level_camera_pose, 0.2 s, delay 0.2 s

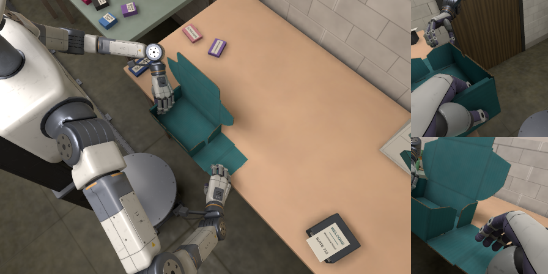R -61 1086 289, -20 79 57, 40 -47 79, 57, tips 15 10 125, 21 82 126, 4 82 126, -12 83 122, -27 85 109. L -281 1106 593, -27 90 -35, -47 20 86, 3, tips 19 -55 122, 21 -75 125, 4 -70 125, -13 -66 121, -27 -68 109. Camera 1933, -7 92 38, 100 7 0
R485772322480579557540453579057t500500500i500500500m500500500r500500500l500500500 L430776398473590465453520586003t500500500i500500500m500500500r500500500l500500500

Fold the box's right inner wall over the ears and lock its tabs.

R483778304497570571492429570055t500502500i500498500m500498500 L429779398467587464452518586000t499484492i500513498m500505499r500501500l499500500
